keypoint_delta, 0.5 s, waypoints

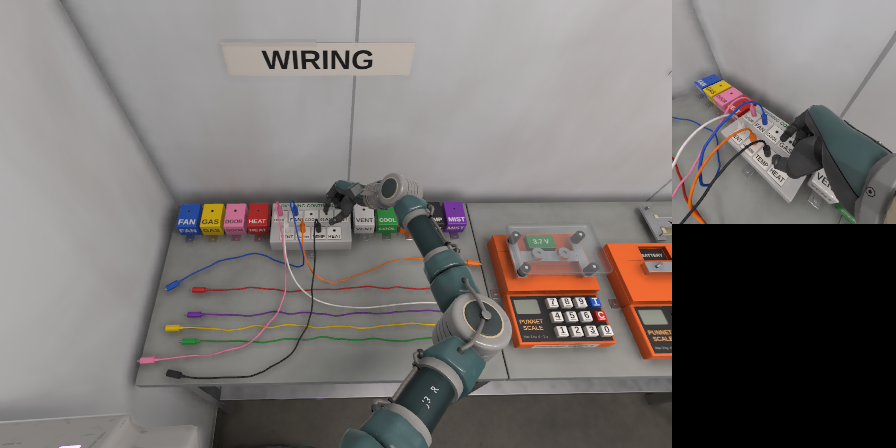R -6 803 550, -50 84 -21, -38 1 92, 13, tips 15 27 124, 15 66 125, 6 44 73, -10 41 66, -21 39 59. Base. Camera 910, 1 84 54, 100 -1 0

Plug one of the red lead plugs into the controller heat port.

R520453467570530525578533518t500500500i500500500m500499501r500500499l500500499 B500500500
